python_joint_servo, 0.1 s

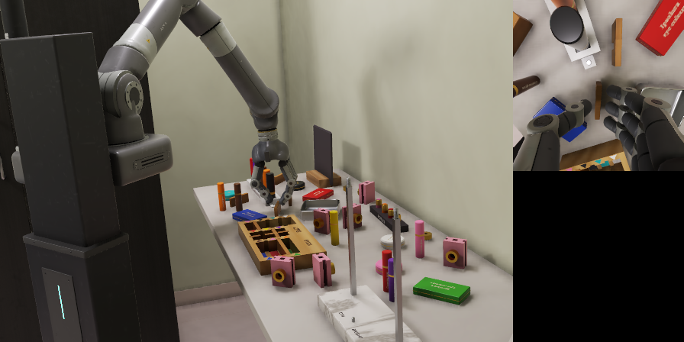R joints -14 49 -27 111 32 32 14, 558 -93 56, 2 -6 -100, 45 -89 6, 22, tips 0 -23 176, 30 21 178, 0 22 178, -30 21 178. Torso joints 824. Base. Camera -909 -1161 593, 77 59 -24, 59 -80 -8
arm.servo_j([-0.244, 0.858, -0.478, 1.938, 0.564, 0.553, 0.239])
arm.gripper.move(0.022)
arm.move_thumb(0.000, -0.023, 0.176)
arm.move_index(0.030, 0.021, 0.178)
arm.move_middle(0.000, 0.022, 0.178)
arm.move_ring(-0.030, 0.021, 0.178)
torso.move(0.824)
base.move(0.000, 0.000, 0.000)

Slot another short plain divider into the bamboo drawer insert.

arm.servo_j([-0.241, 0.860, -0.474, 1.943, 0.574, 0.538, 0.239])
